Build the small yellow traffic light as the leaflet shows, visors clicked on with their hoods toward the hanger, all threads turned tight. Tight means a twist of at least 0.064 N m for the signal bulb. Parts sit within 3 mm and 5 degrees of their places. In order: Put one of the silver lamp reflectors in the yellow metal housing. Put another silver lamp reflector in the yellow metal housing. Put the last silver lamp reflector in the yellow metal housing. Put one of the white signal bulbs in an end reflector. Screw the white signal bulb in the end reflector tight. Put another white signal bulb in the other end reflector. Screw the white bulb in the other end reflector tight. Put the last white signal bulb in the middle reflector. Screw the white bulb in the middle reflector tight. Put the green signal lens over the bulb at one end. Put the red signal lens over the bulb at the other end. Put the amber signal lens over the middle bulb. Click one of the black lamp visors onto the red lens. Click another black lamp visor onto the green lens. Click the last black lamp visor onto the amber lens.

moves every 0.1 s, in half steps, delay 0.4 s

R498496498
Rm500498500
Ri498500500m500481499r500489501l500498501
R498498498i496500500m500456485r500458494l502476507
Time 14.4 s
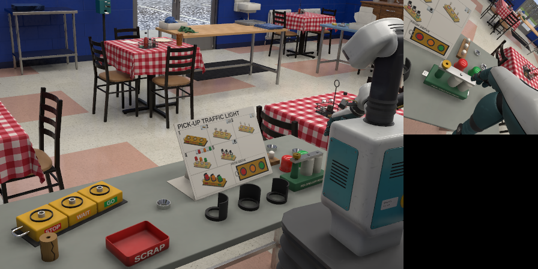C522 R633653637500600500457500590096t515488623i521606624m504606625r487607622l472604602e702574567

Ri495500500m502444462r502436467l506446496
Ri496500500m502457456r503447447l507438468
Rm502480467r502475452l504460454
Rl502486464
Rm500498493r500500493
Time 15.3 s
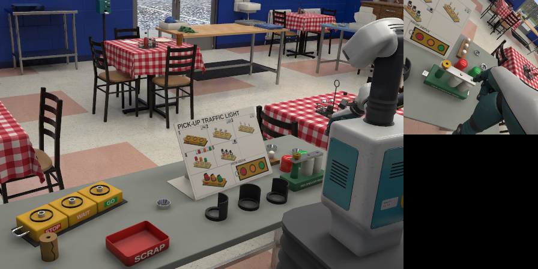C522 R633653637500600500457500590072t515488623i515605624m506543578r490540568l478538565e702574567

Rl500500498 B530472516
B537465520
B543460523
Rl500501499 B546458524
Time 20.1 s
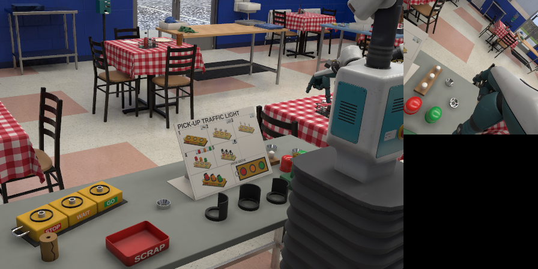C522 R627629702491599509446487583072t515488623i515605624m506544574r490540566l478539560e709561633

R529500541518512516500
R531506539518512514500
R530512537516512514500
R530516533516514514500e505608475
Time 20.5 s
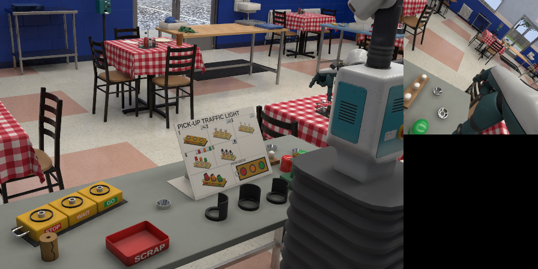C522 R631628710482597519452475584072t515488623i515605624m506544574r490540566l478539560e714572632

R530522531515516512500e499616472
R527530527513516513500e489616473
R523536524511516511500
R516540518511516509500
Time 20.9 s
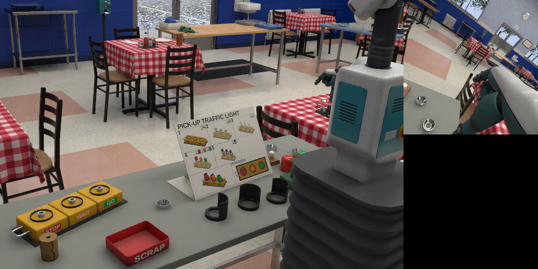C522 R638631719474591533464459584072t515488623i515605624m506544574r490540566l478539560e719595627

R511544513509516509500
R507546509509514507500
R501548506507514507500
R494546503505512506500
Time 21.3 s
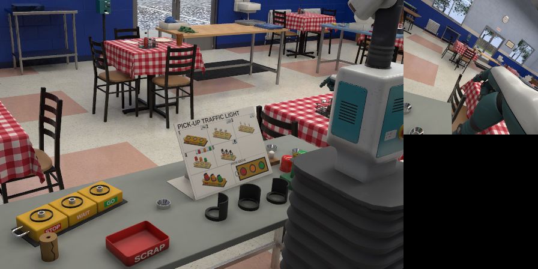C522 R644638724471585543477450583072t515488623i515605624m506544574r490540566l478539560e715617621

R490546499503512506500
R486542498502510504500
R483538496502508504500
R481536496500508502500
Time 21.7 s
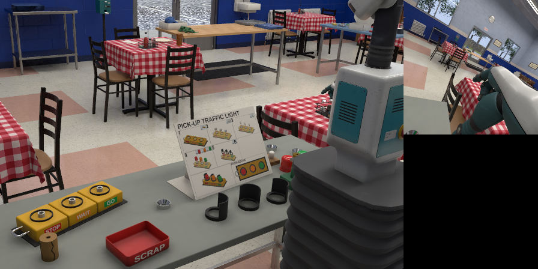C522 R644648726471582550487445583072t515488623i515605624m506544574r490540566l478539560e706634616

R481530494500506502500
R483524494500506502500
R485518494
R487512495500502500500
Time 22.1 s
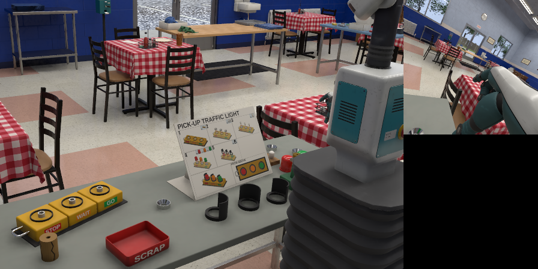C522 R642656726473580553494444583072t515488623i515605624m506544574r490540566l478539560e697645612

R492506497
hold
hold
hold
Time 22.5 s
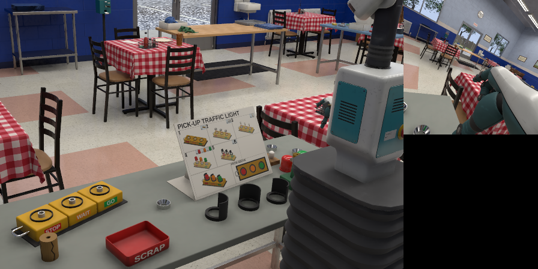C522 R639661725473580553497444583072t515488623i515605624m506544574r490540566l478539560e692649610

hold
hold
R498494496
hold
R498494496
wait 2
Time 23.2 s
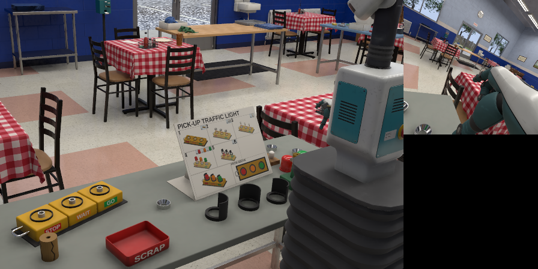C522 R639662725474580553497444583072t515488623i515605624m506544574r490540566l478539560e691650610

R496500500498502500500t500501501i500498501
R491514507491502505500t500512501i500483501
R483532514483504510500i500484501
R475554525474506515500t500514501i500487500
R468572534466506522500
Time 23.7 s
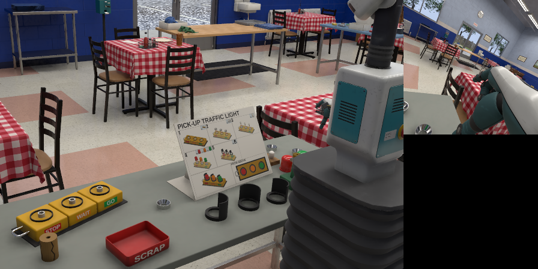C522 R638661725474580553497444583072t515488623i515605624m506544574r490540566l478539560e690650610

R462582538459506527500t500505498
R462582538459508527500t500508501i500486500m500500499r500501499l500500499
R464572536461508527500t500501500i499500500m501500500r500501500
R467562532465508526500i500502500
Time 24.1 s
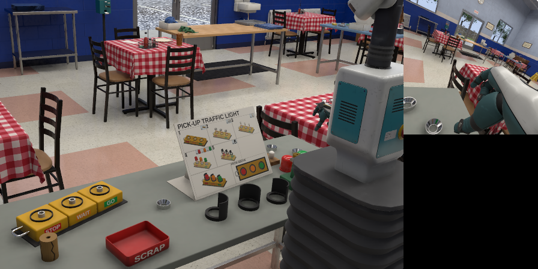C522 R635670728468585543504456590049t515502625i515589625m506544574r490540566l478539560e684652612

R475552525472506521500m500500501l501500500
R480548516479504514500i500503500
R487536510489502509500
R492522503494502505500
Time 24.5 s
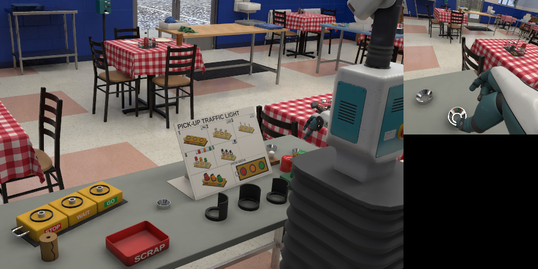C522 R626688736451585518515488598043t515506625i515585625m507544574r490541566l478539559e666650624

R498510500496502502500r500499500
R500502498
hold
hold
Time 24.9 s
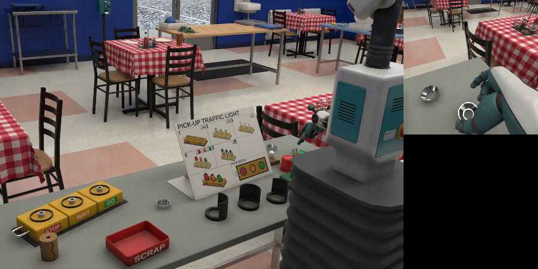C522 R623696739444582511518499598046t515505625i515588625m506544574r490541566l479539559e660647629

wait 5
R502510496
R504526496
R504540496
R502546496
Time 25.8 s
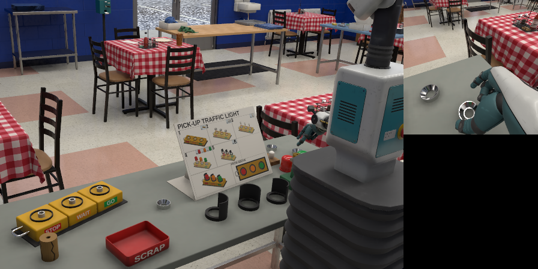C522 R623697739444582510518500598046t515505625i515588625m506544574r490540566l479539559e658646630

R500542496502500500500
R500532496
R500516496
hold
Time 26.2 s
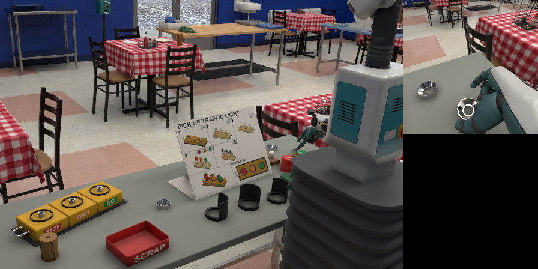C522 R623702739444582510518500598046t515505625i515588625m506544574r490540566l479539559e657646631

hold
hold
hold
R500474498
